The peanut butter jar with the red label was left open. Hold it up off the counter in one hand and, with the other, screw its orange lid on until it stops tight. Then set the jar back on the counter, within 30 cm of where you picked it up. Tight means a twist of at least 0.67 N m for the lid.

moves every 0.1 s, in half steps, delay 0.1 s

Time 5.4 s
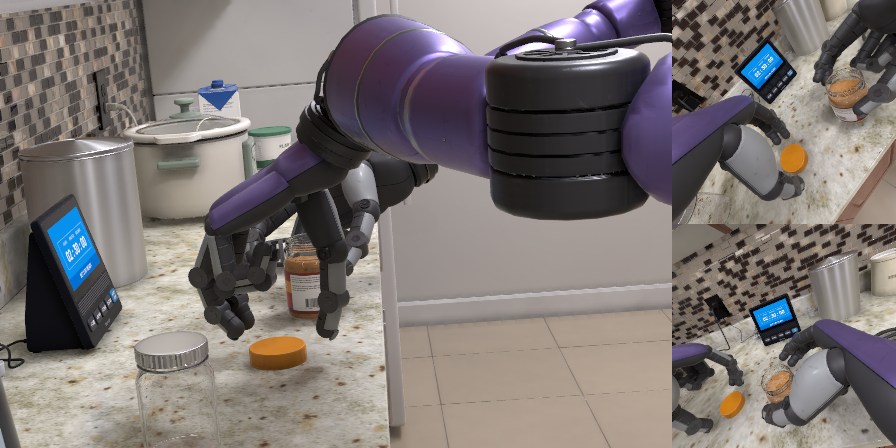C513 R478600633469554422407499537108t526515718i541649719m511649719r483570615l462568604e643520715 L472606584500600500593500463093t526478718i542358719m511359720r483429616l463431604e542531453

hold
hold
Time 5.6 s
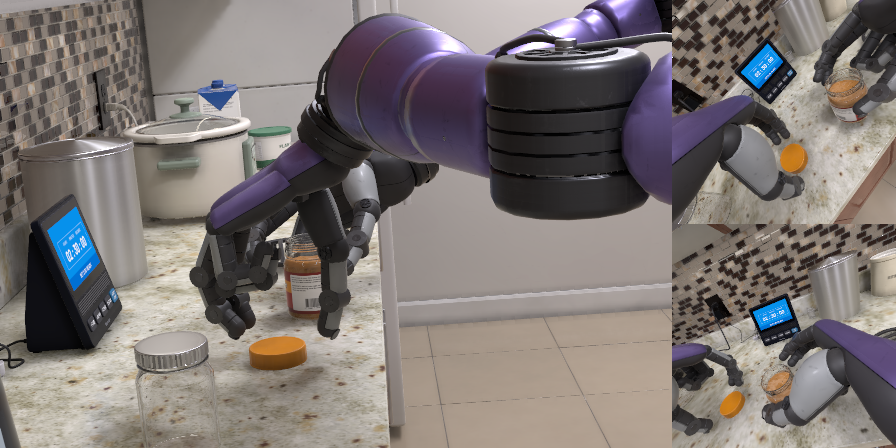C513 R478599633469554422407499537108t526515718i541649719m511649719r483571615l462568604e643520715 L473606584500600500593500463093t526478718i542358719m511359720r483429616l463431604e542531453

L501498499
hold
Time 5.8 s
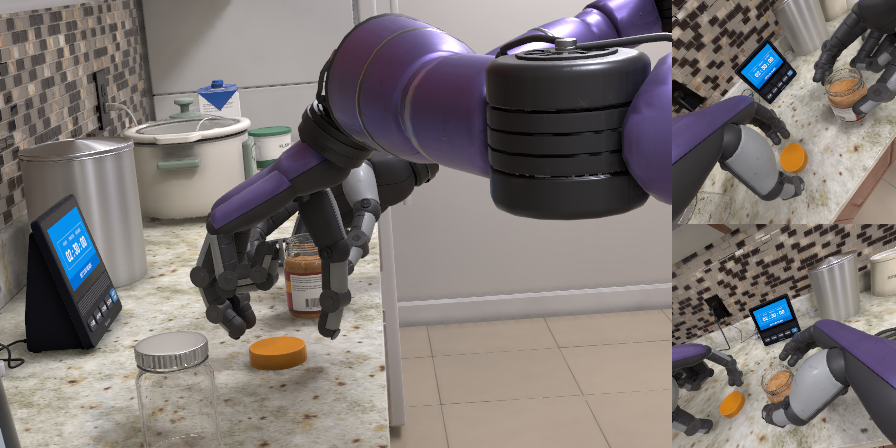C513 R478599633469554422407500537108t526515718i541649719m511649719r483571615l462568604e643520715 L473606584500600500593500463093t526478718i542358719m511359720r483429616l463431604e542531453

R515490510 L503498500
R525486526 L500500500
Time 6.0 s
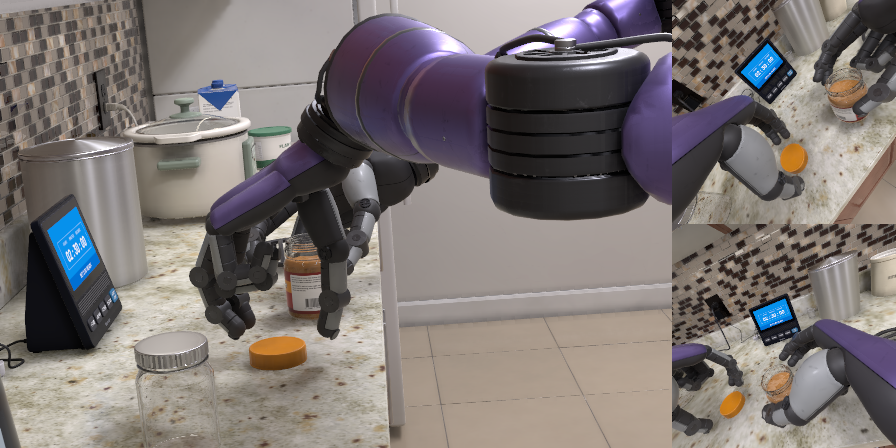C513 R479599633469554422407500537108t526515718i541649719m511649719r483571615l462568604e644521715 L473606584500600500593500463093t526478718i542358719m511359720r483429616l463431604e542531453

R538480547 L499502501
R549478561 L497502503
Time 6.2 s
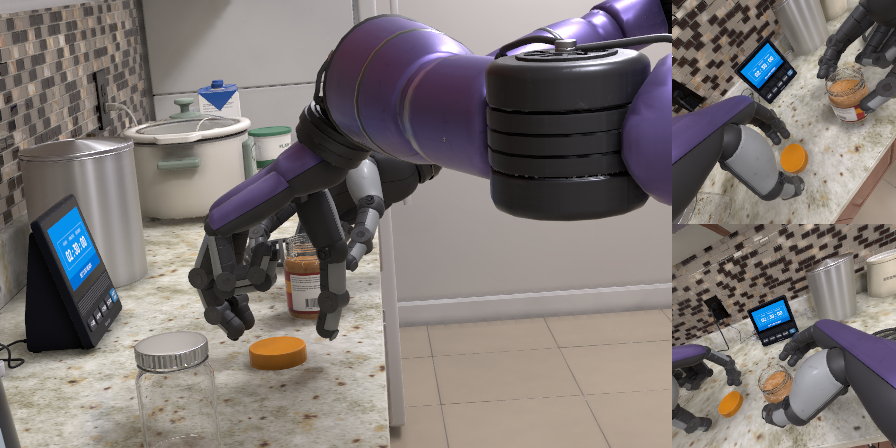C513 R481598638468554422407499537108t526515718i541649719m511649719r483571615l462568604e650524716 L472606584500600500593500463093t526478718i542358719m511359720r483429616l463431604e542532454

R550480560500498500500 L497502503
R547488552 L499502501
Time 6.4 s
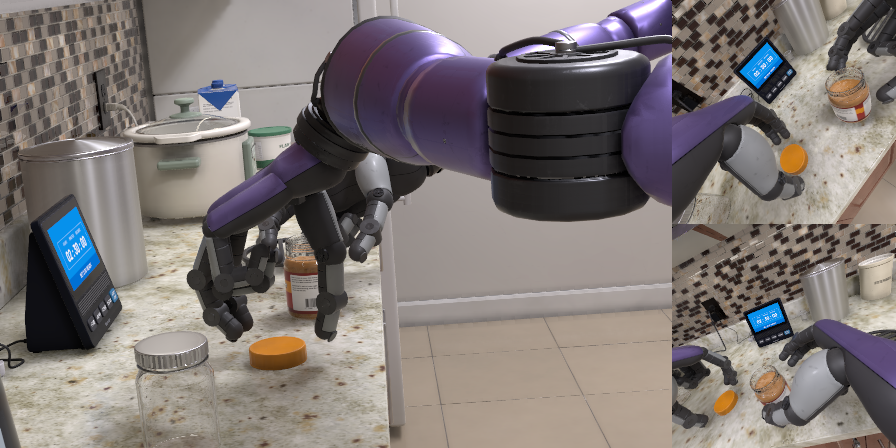C513 R484597643468554422407499538108t526515718i541649719m511649719r483571615l462568604e654528717 L471606585500600500593500463093t526478718i542358719m511359720r483429616l463431604e542532454

R536502526 L500502500
R523510500
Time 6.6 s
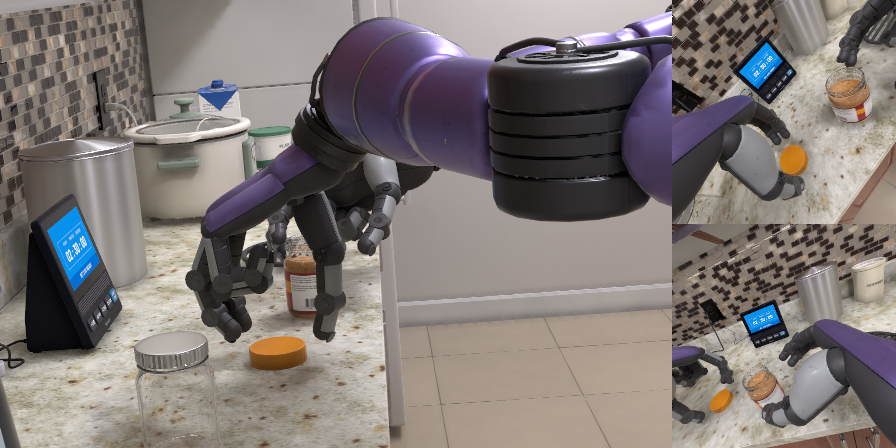C513 R487598649468554422407499537108t526515718i541649719m511649719r483571615l462568604e662538718 L471607585500600500593500463093t526478718i542358719m511359720r483429616l463431604e542532454

L501498499
hold
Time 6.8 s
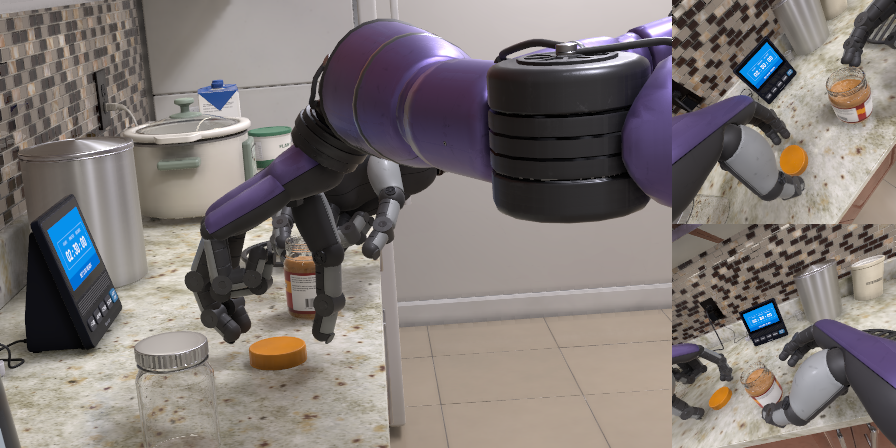C513 R488599648469554422407499537108t526515718i541649719m511649719r483571615l462568604e662537718 L471607585500600500593500463093t526478718i542358719m511359720r483429616l463431604e542532454

R513492499 L503498500
hold
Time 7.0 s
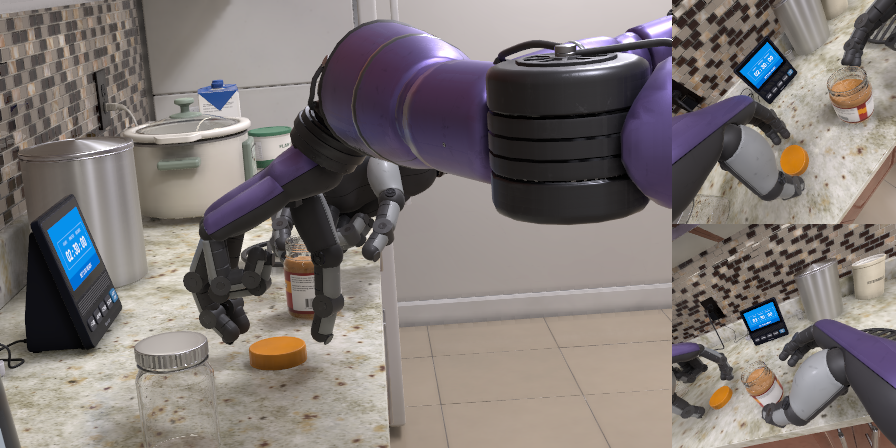C513 R488599648469554422407499536108t526515718i541649719m511649719r483571615l462568604e662537718 L471607585500600500593500463093t526478718i542358719m511359720r483429616l463431604e542532454

Lt500497500i500503500m500503500
R507498487 L503502500t500495500i500502500m500503499r500500499l500500499
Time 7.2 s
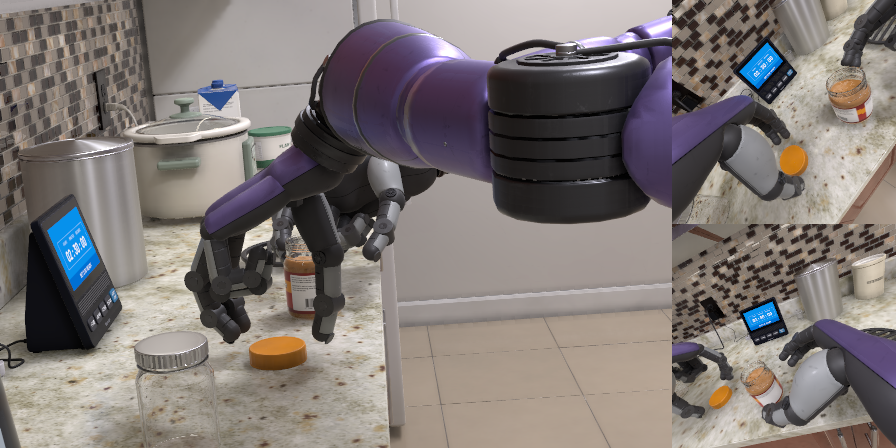C513 R488600648469554422407499536108t526515718i541649719m511649719r483571615l462568604e662537718 L471607585500600500593500463092t526477718i542359719m511359720r483429616l463431604e542532454

R502506476t500503500i500496500m500497500 L503504500t500498500i500502500m500502500r499500500l500501500
R496514462t500505500i500495500m500495500 L503508500t500495500i500503500m500503500r500500499l501500499
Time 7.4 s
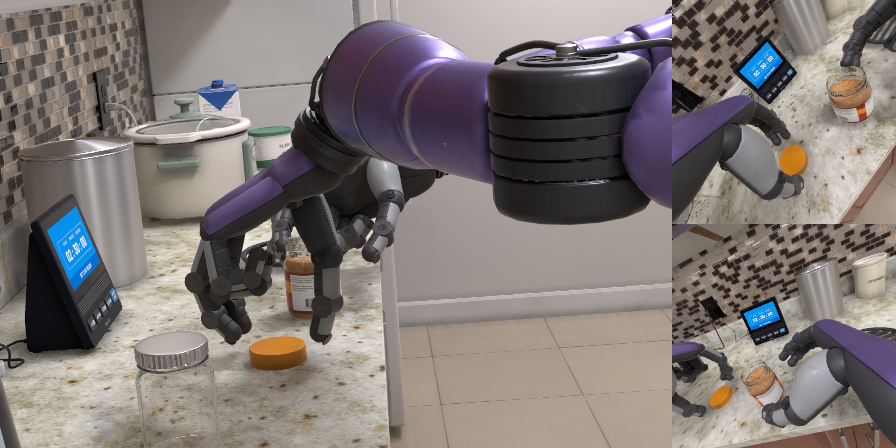C513 R487600647469554422407499536108t526515718i541649719m511649719r483571615l462568604e661536718 L471607585500600500593500463087t527474718i542360719m511361719r483429615l462431604e542533454

R491516453i500495500m500495500 L501512501t500501500i500501500m501500500r500500501l501500501
R491510453t500504500i500496500m500496500 L503510503t500501500m500499500
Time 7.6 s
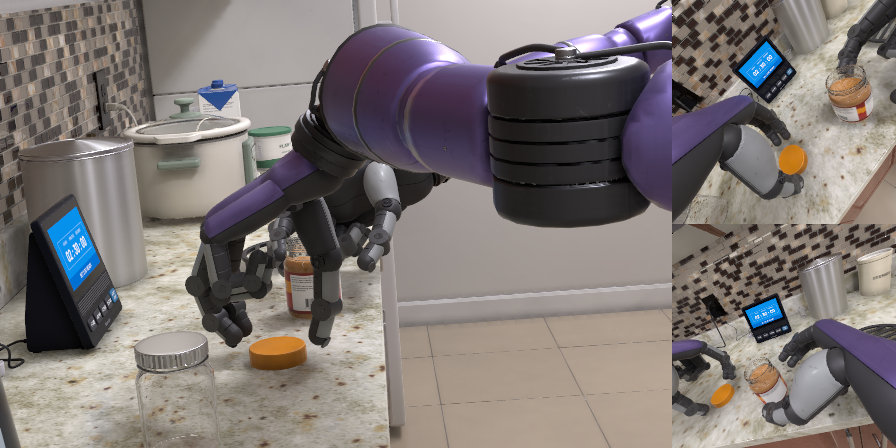C513 R486603642470554421407500536101t527518718i541645719m511646719r483571615l462568604e657532717 L471609585500600500593500464084t527473718i542362719m511363719r483430615l463432604e542533454

R492506460t500505500r500500499l501500499 L504508501m500499500
R496498470t500501500m500498500r500500501l501500500 L503504500
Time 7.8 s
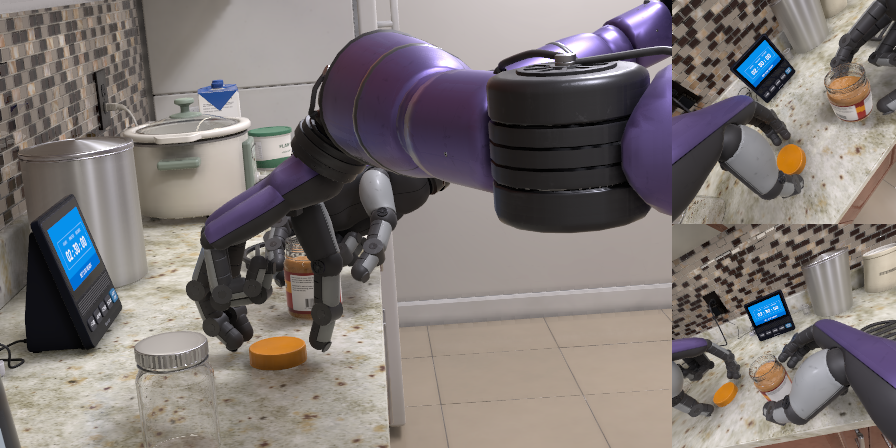C513 R484605638470554421407500536096t527521718i541642719m511643719r483571615l462568604e652529717 L471610585500600500593500463086t527474718i542362719m511361719r483430616l463432605e542534455

R499496479t500505500i500497500m500497500r500500499l501501499 L504502499
Rt500499500i501500500m500499500r500500501l500500501
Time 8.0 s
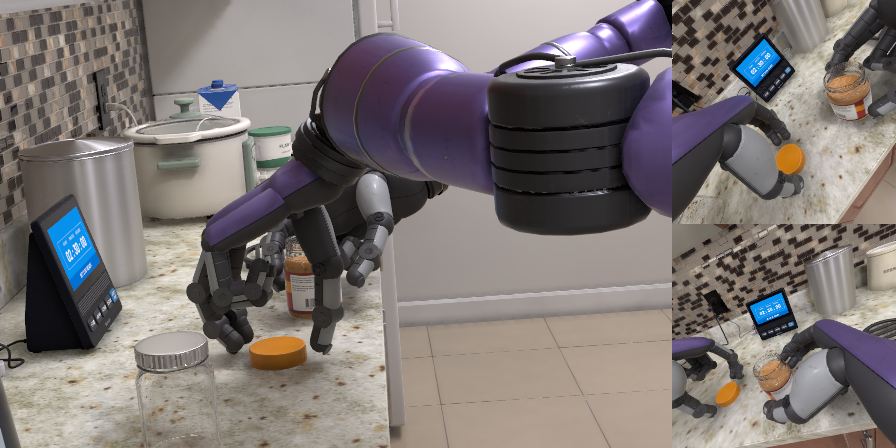C513 R483605634469554421407500536092t527523718i541641719m511642719r483570615l463568604e648526716 L471611585500600500593500463086t526474718i542362719m511362719r483430616l463432605e542535455

R506492497
hold
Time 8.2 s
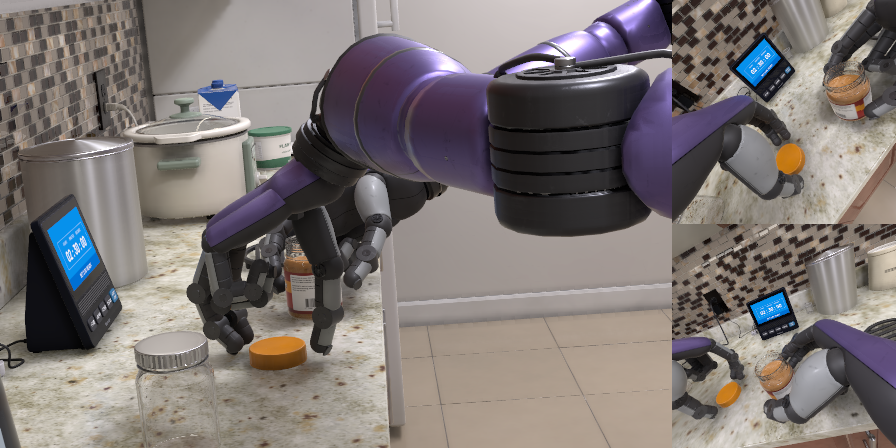C513 R482606634469554422407500536092t527523718i542641719m511641719r483570615l463568604e647525716 L471611585500600500593500464086t526474718i542362719m511362719r483430616l463432605e542535455

hold
L501498499
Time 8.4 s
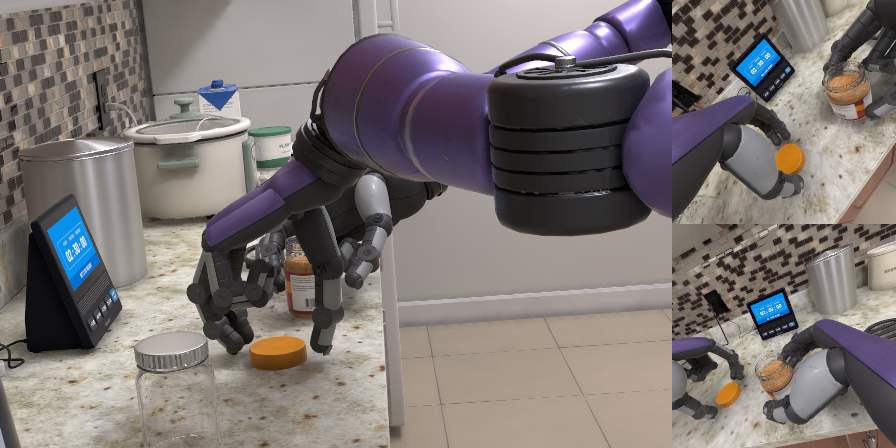C513 R482605634469554422407500536093t527522718i542642719m511642719r483570616l462568605e647525716 L471611585500600500593500463086t526474718i542362719m511362719r483430616l463432605e542535455

R508496500 L501502499
R508500500 L503506500
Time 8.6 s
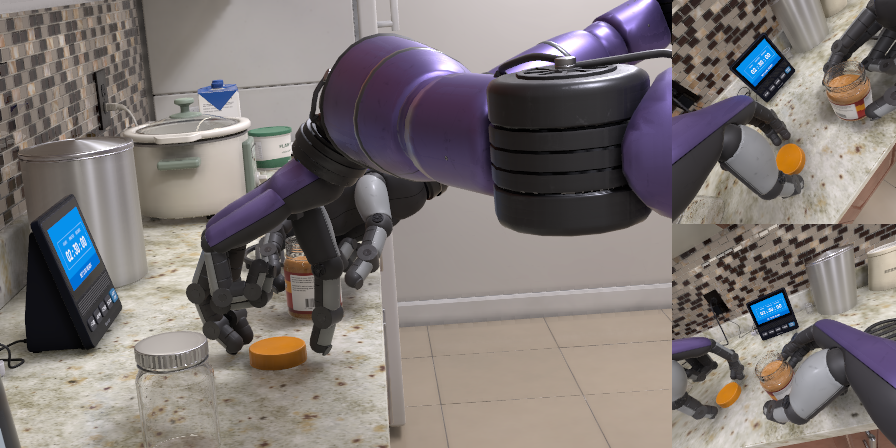C513 R482605634469554422407499536094t527522718i542642719m511642719r483570616l462568605e647525716 L470611585500600500593500463086t526474718i542362719m511362719r483430616l463432605e542535455

R506504500 L503508500
R506502500 L501508499
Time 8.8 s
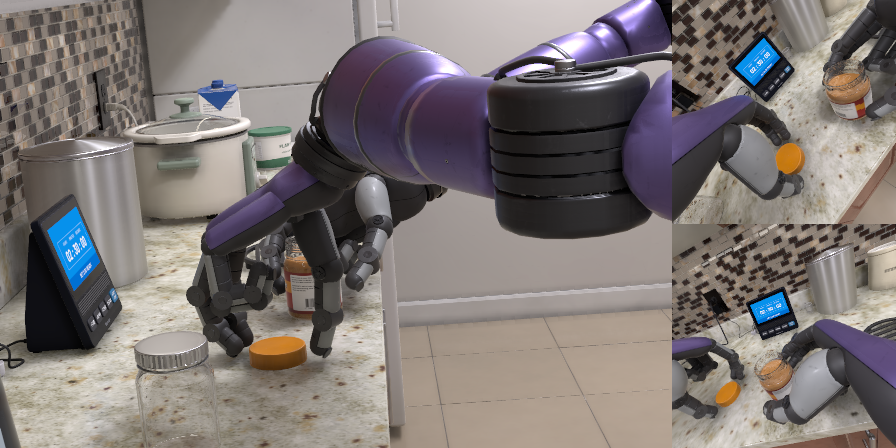C513 R482606634469554422407499536094t527522718i542642719m511642719r483570616l462568605e647526716 L470612585500600500593500463086t526474718i542362719m511362719r483430616l463432605e542535455

R507502499 L501506499
R508502500 L504506499
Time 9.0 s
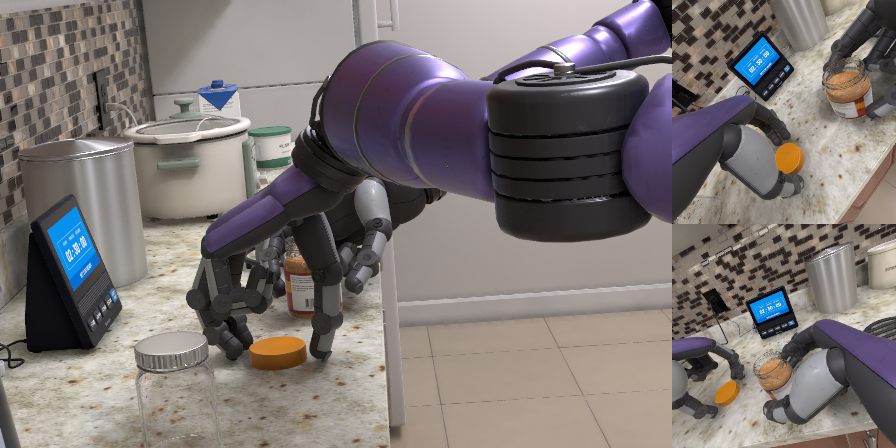C513 R482608634470554422407500536094t527522718i542642719m511642719r483570616l462568605e647527716 L470613585500600500593500463086t526474718i542362719m511362719r483430616l463432605e542536455

R507502499 L504508499
R506502500 L504510499
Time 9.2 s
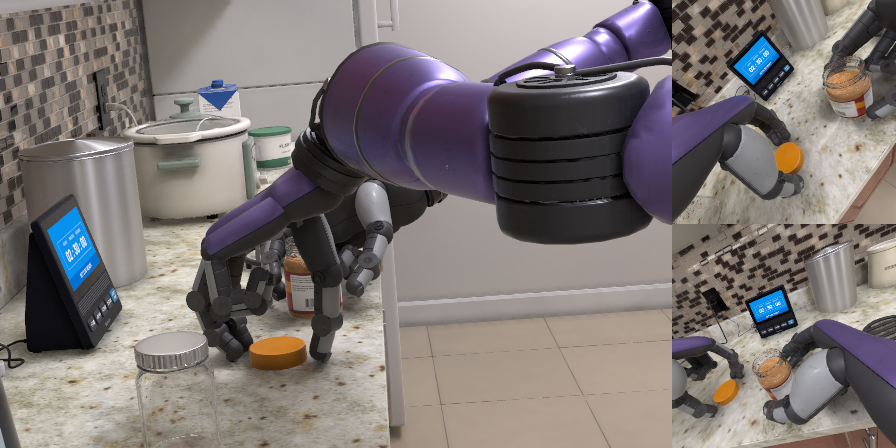C513 R483608634469554421407499536094t527522718i542642719m511642719r483570616l462568605e647528716 L470613585500600500593500463086t526474718i542362719m511362719r483430616l463432605e542536455

R506494500 L503498497t500501500
L504498499
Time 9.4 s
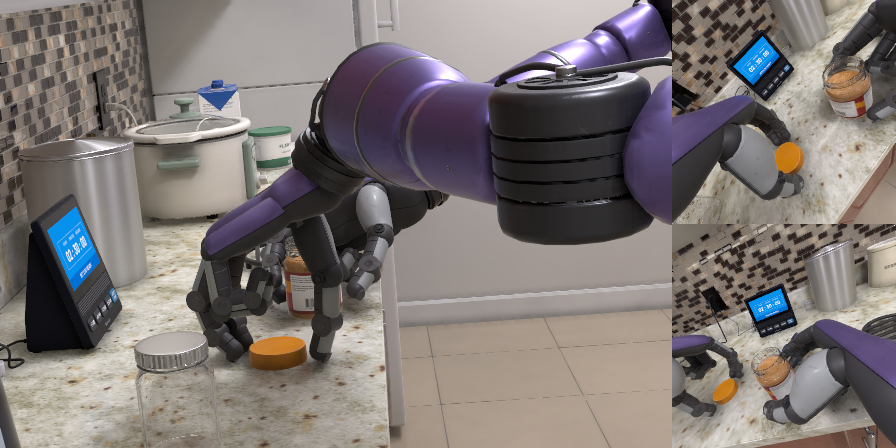C513 R482609634469554421407499536094t527522718i542642719m511642719r483570616l462568605e647528716 L470613585500600500593500463086t526474718i542362719m511362719r483430616l463432605e542536455

hold
hold
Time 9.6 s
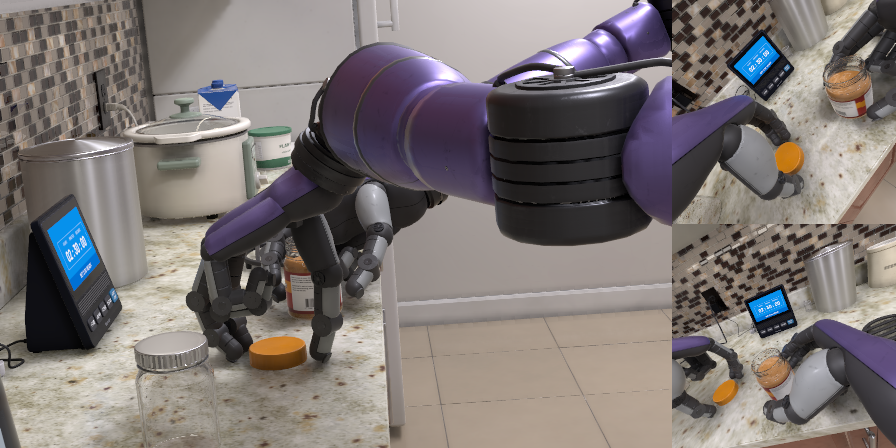C513 R482608634469554421407499536094t527522718i542642719m511642719r483570616l462568605e647528716 L470613585500600500593500463087t526475718i542362719m511362719r483430616l463432605e542536455

hold
hold
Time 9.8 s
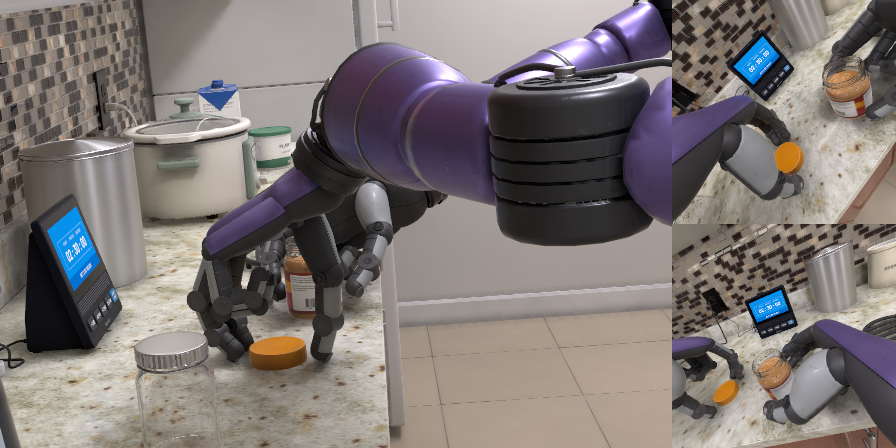C513 R482608634469554422407499536094t527522718i542642719m511642719r483570616l462568605e647528716 L470613585500600500593500463087t526475718i542362719m511362719r483430616l463432605e542537455

R507490499t500503500i500496500m500497500 Lt500496500i500504500m500503500
R507490499t500505500i500495500m500495500 L503496500t500495500i500505500m500505500
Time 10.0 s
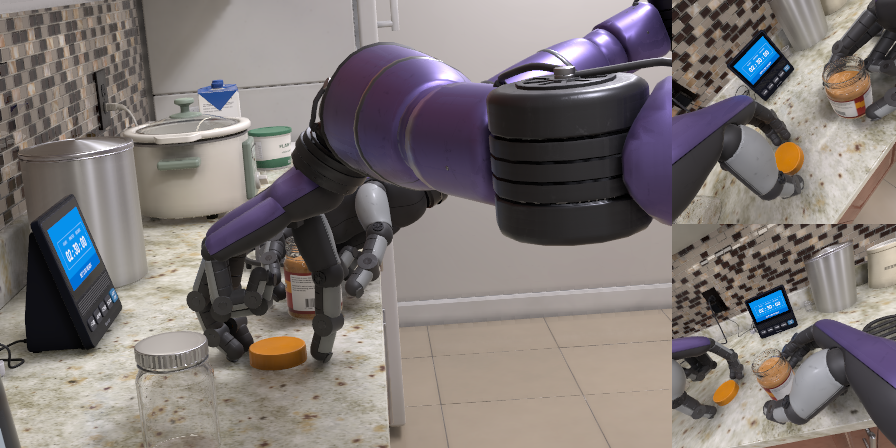C513 R482609634469554422407500536093t527522718i542642719m511641719r483570616l462568605e647528716 L470613585500600500593500463087t526475718i542362719m511362719r483430616l463432605e542536455

Ri500495500m500495500 Lt500495500i500505500m500505500
Rt499504500i500495500m500495500 Lt500496500i500505500m500505500
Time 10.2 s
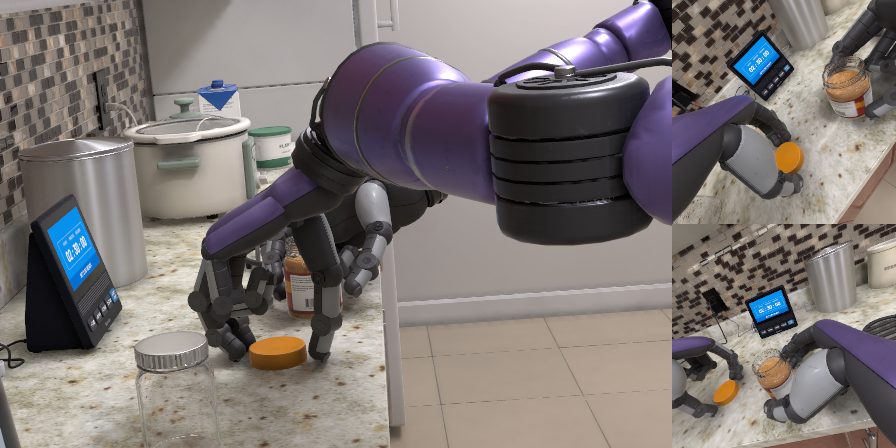C513 R483608634469554422407500536086t527525718i542638719m511638719r483570616l462568605e647527716 L470613585500600500593500463079t526471718i542366719m511366719r483430616l463432605e542536455

Rt499504500i500495500m500495500 Lt500496500i500505500m500505500
Rt500504500i500495500m500495500 Lt500496500i500505500m500505500
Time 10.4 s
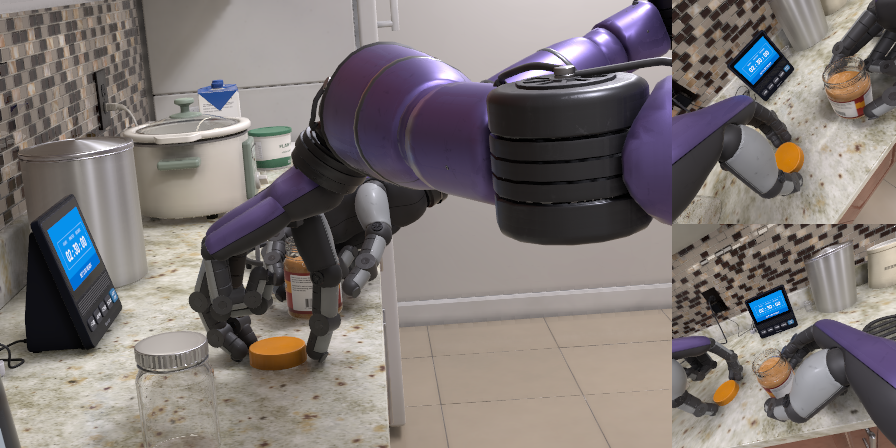C513 R482608634469554422407500536079t526528718i542634719m511634719r483570616l462568605e647527716 L470613585500600500593500463072t526468718i542370719m511370719r483430616l463432605e542536455

Rt500504500i500495500m500495500 Lt500496500i500505500m500505500
Rt500504500i499500500m501500500 Lt500496500i500505500m500505500
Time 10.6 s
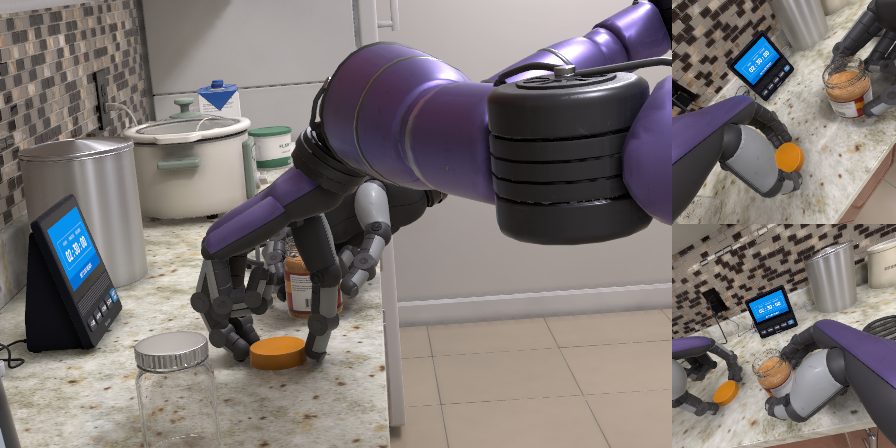C513 R482608634469554422407499536075t526531718i542631719m511632719r483570616l462568605e647527716 L470613585500600500593500463068t527467718i542373720m511372719r483430616l463432605e542536455

Rt500504500m500501500 Lt500501500i500505500m500499500
Rt500505500i500501500 Lt500495499i499502499m500502499r500500499l500500499
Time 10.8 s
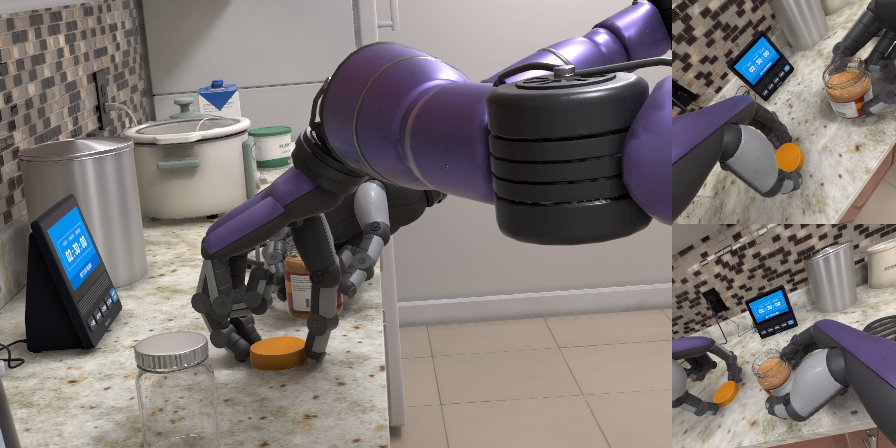C513 R482608634469554422407500536074t526532718i541632719m511632719r483570616l462568605e647527716 L470613585500600500593500463067t527467718i542375720m511373720r483430616l463432605e542536455

Rt500504499i500496500m500496499r500500499l501500499 Lt501484498i499506499m500507498r500500495l500499496
Rt501514498i500491499m500490498r500500495l501501496 Lt502473495i499510498m500512497l501499495
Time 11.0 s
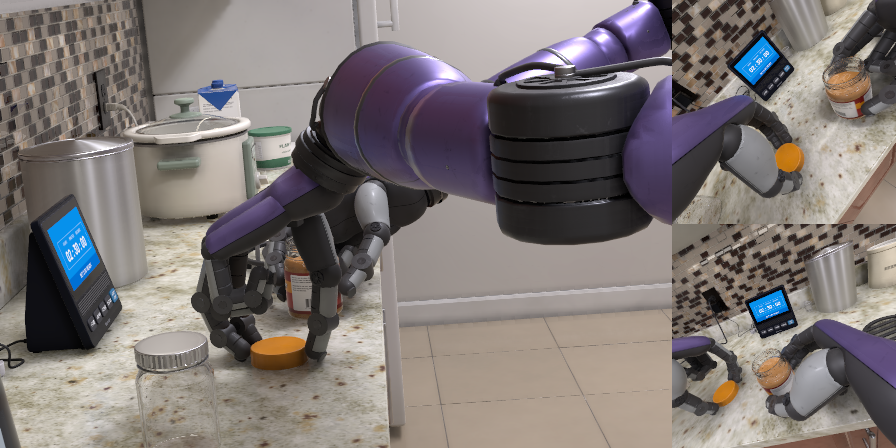C513 R482608634469554422407500536072t526534718i541632720m511632719r483570616l463568604e647527716 L470613585500600500593500463066t527466718i541375719m511373719r483430614l463431603e542536455

Rt502523496i499487498m500486497l501501495 Lt502472495i499513498m500513497r500500495l501499496
Rt502526495i499487498m500487497r500500495l501501496 Li498514497m500514496r500500495l501499496
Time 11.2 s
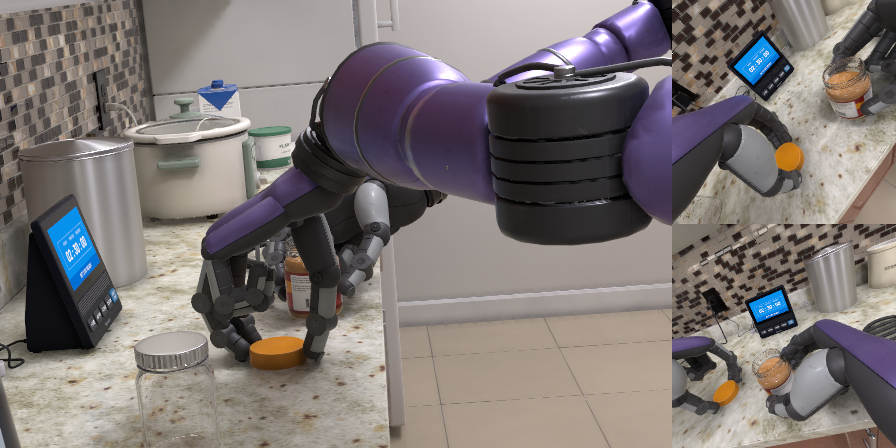C513 R482608634469554422407500536070t526534718i542630719m511630719r483570613l463569602e647527716 L470613585500600500593500463064t527464717i542375719m511373719r483430611l463431600e542536455

Rt502527495i498486498m500486497r500500495l501501496 Lt501473495r500499495l501499496
Rr500501495l501501496 Lr500499495l501499496
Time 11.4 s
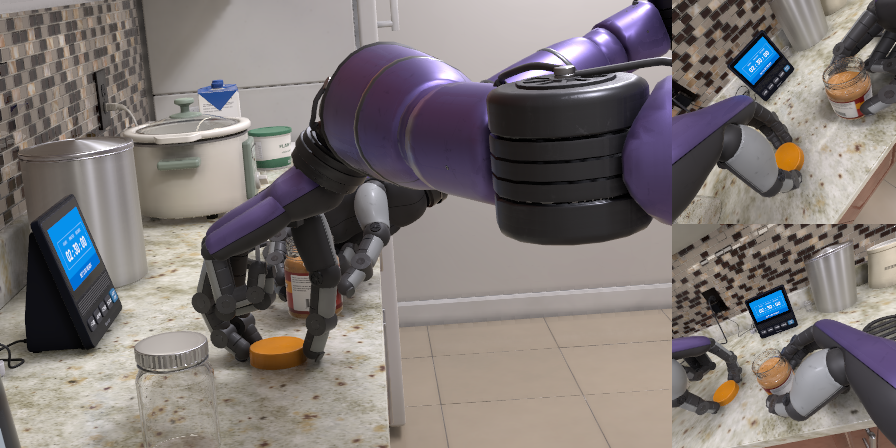C513 R482608634469554422407500536069t526535718i542630719m511630719r483570610l463569599e647527716 L470613585500600500593500463064t527465718i542375719m511374719r483429608l463430597e542536455

Rr500501495l501501496 Lr500499495l500499496
Rr499501495l500501496 Lr499499495l500499496
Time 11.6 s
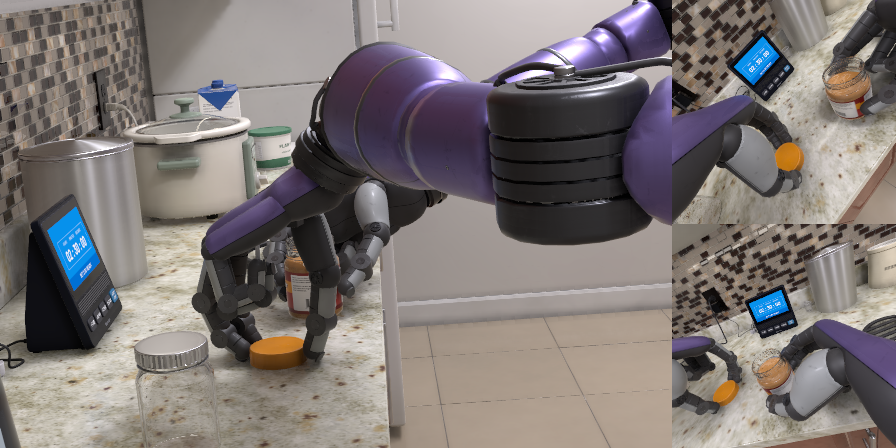C513 R482608634469554422407499536069t526535718i541629719m511630719r483571606l463570596e647527716 L470613585500600500593500463064t527465718i541376719m511374719r483429605l463429595e542536455

Rr499501495l500501496 Lr499499495l500499496
R508490500r499501495l500501496
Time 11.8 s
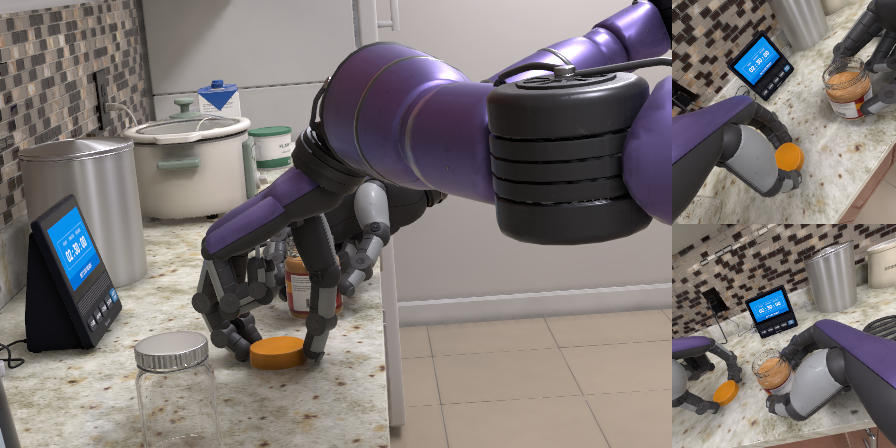C513 R482608634469554422407499536069t526535718i541629719m511629719r483571603l463571593e647527716 L470613585500600500593500463064t527465718i541376719m511374719r483428602l462428592e542536455

Lr500498498l500499498
Rr500502498l500502498
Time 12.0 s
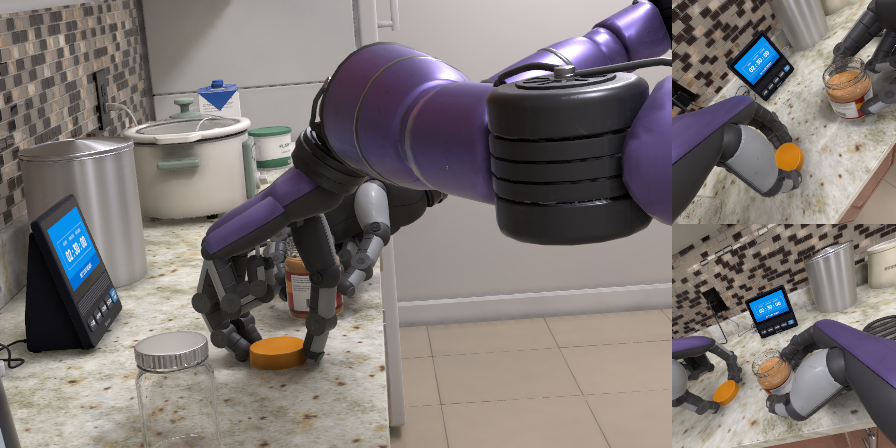C513 R482608634469554422407499536069t526535718i541629719m511630719r483572600l462572590e647527716 L470613585500600500593500463064t527465718i541376719m511374719r483428599l462427590e542536455

Lr499497498
Rr499503499
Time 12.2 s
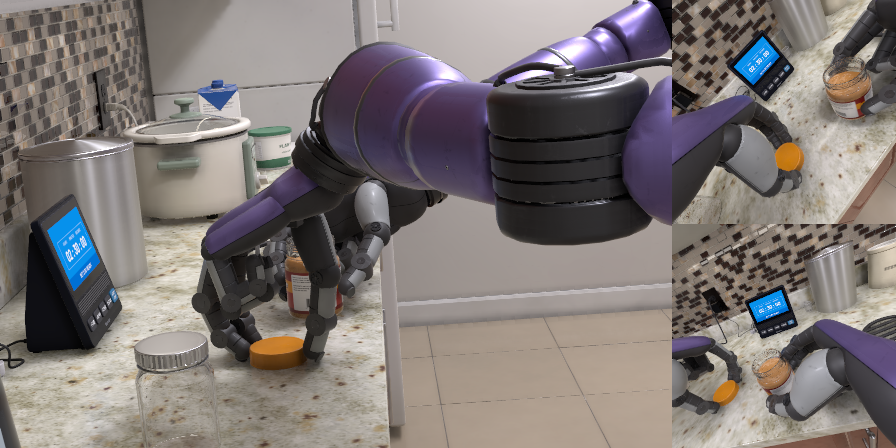C513 R482608634469554422407500536069t526535718i541629719m511630719r483573599l462573590e647527716 L470613585500600500593500463064t527465718i541376719m511374719r483426599l462427590e542536455

L504484499
L504462499
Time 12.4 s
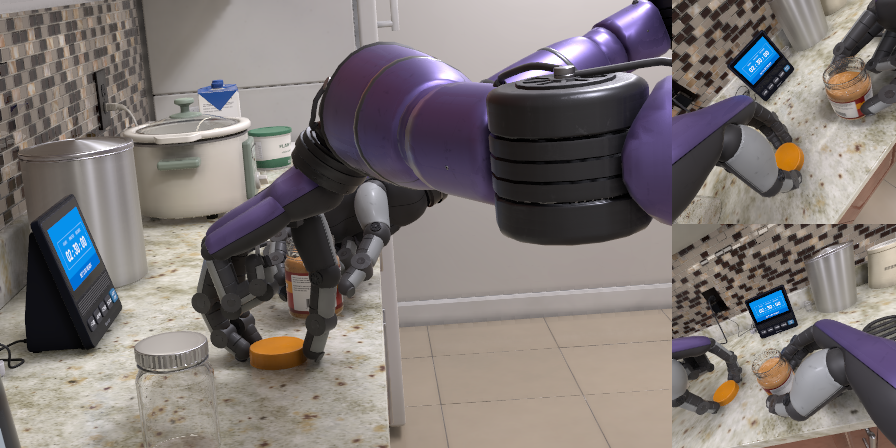C513 R482608634469554422407500536069t526535718i541629719m511630719r482574599l461574589e647527716 L470613585500600500593500463064t527465718i541376719m511374719r482425598l461427589e542536455

L506436492499486499500
L513416482497466494500e515458544
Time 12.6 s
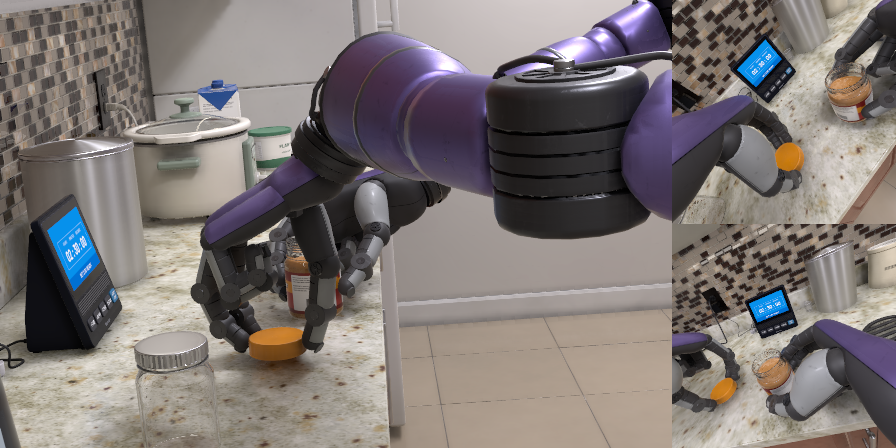C513 R482608634469554422407500536069t526535718i541629720m511630719r482574599l461574589e647527716 L470606584500600500594500467064t527465718i541376719m511374719r482425598l461427589e542533455

R509482497 L519414476497454491500e521452550
R509468494 L519424473496456493500
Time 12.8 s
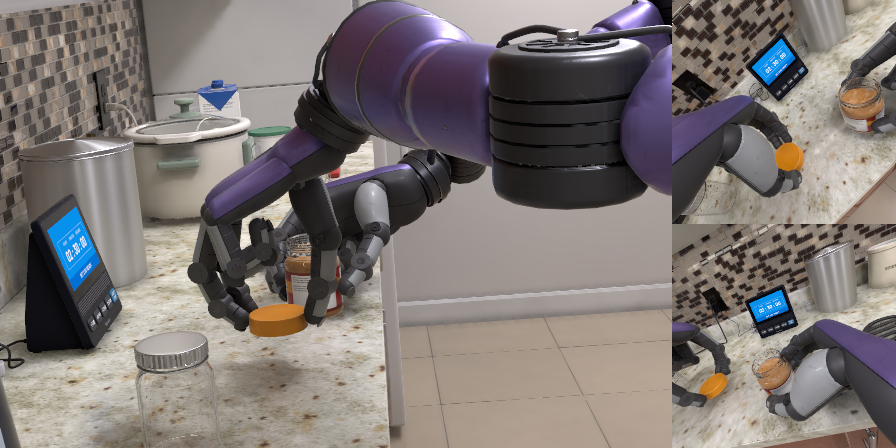C513 R483608634469554422407500536069t526535718i541629720m511630719r482574599l461574589e647527716 L472599583502600501598498479064t526465718i541376719m511374719r482425598l461427589e543530456

R507452490 L517434469496460493500
R510448473 L519444468494462491500
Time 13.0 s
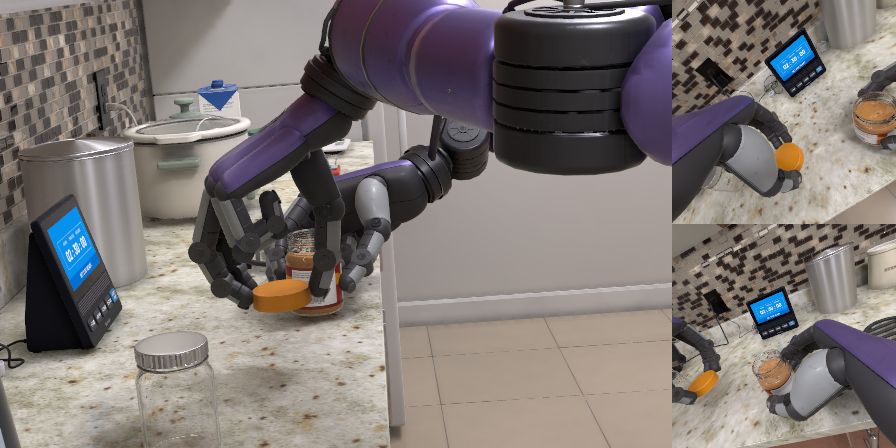C513 R483605633469553421407500537069t525535718i541629719m511630719r482574599l461574589e647526716 L473592580504600502600496495064t526465718i541376719m511374719r482425598l461427589e544524459

R511448451 L517448469496466493500
R511452436 L519452471496468493500e522462537
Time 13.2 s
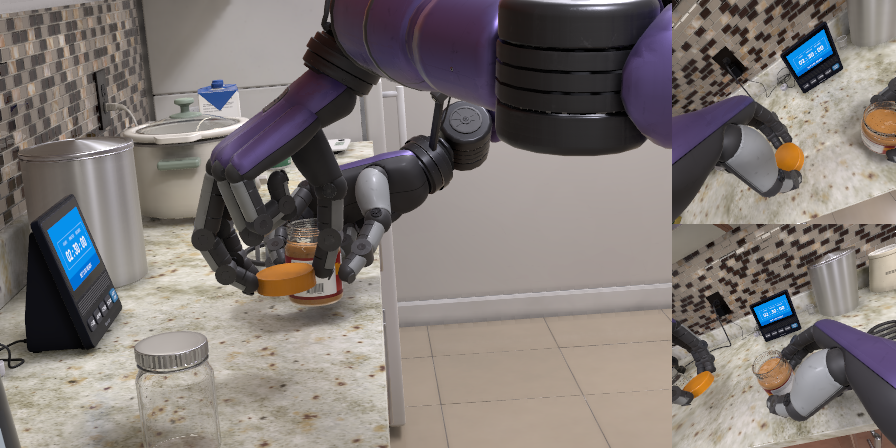C513 R483600628468553422407499537069t525535718i541629719m511630720r482574599l461574589e645516715 L476585576506600503599493512064t526465718i541376719m511374719r482425598l461427589e546520462

R514456422503496497500e424406465 L520448463496466493500e524448536
R518456401503494497500t505528495m499486496r500501499e407396451 L525432456497456491500e528444531
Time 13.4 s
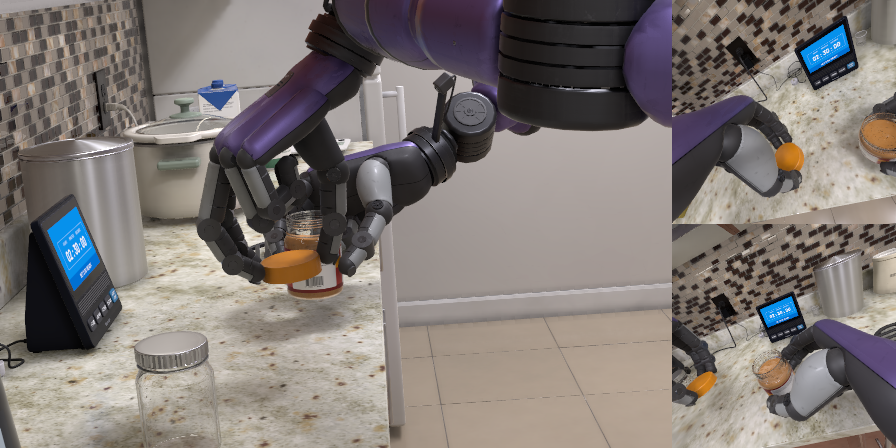C513 R484597623468554422407499537069t525535718i541629719m511630720r482574599l461574589e643511713 L477582574508600503597492522064t526465718i541376719m511374719r482425598l461427589e546517462

R520458383501494499500e399392439 L532422449499450490500e529440530
R521462373501494499500e392400429 L532420444502446490500e532434527
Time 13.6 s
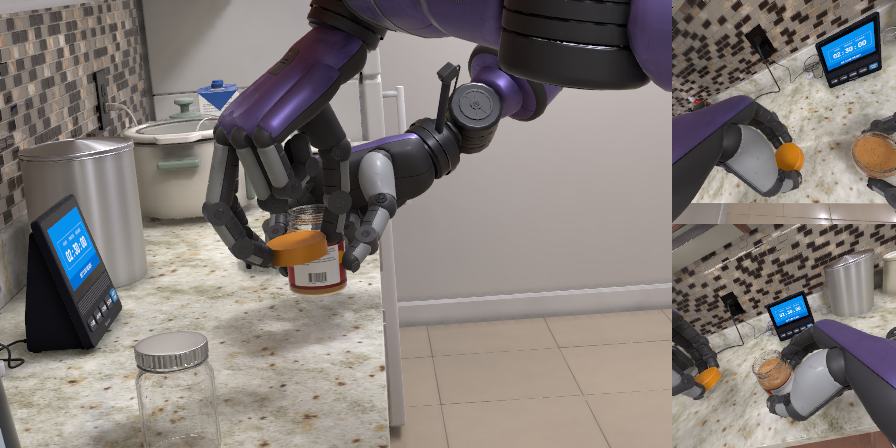C513 R485593612470554421407500536069t525535718i541629720m510630719r482575598l461574589e637499709 L480574569509599506592489538064t527465718i541376719m511374719r482425598l461427589e548509463

R520464372e395412424 L532420441502446490500e528442526
R520466374500494500500e399426420 L533420442500446489500e529446524
